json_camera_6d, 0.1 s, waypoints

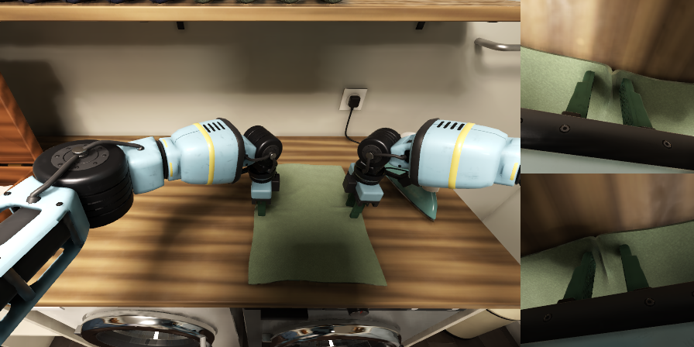R 260 98 622, 0 74 67, -4 67 -74, 32. L 5 93 628, 1 74 67, 3 -67 74, 33. Base. Head 0 42. Camera 504, 0 -74 -67
{"right": {"position": [0.260, 0.098, 0.622], "rotation": [0.999, 0.027, -0.024, -0.036, 0.668, -0.744], "gripper": 0.032}, "left": {"position": [0.005, 0.093, 0.628], "rotation": [-1.000, -0.013, 0.024, 0.027, -0.671, 0.741], "gripper": 0.033}, "base": [0.000, 0.000, 0.000], "head": [0.000, 0.733]}

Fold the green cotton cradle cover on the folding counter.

{"right": {"position": [0.261, 0.101, 0.624], "rotation": [0.999, 0.026, -0.026, -0.037, 0.668, -0.743], "gripper": 0.017}, "left": {"position": [0.004, 0.095, 0.629], "rotation": [-1.000, -0.011, 0.019, 0.021, -0.666, 0.745], "gripper": 0.018}, "base": [0.000, 0.000, 0.000], "head": [0.002, 0.720]}
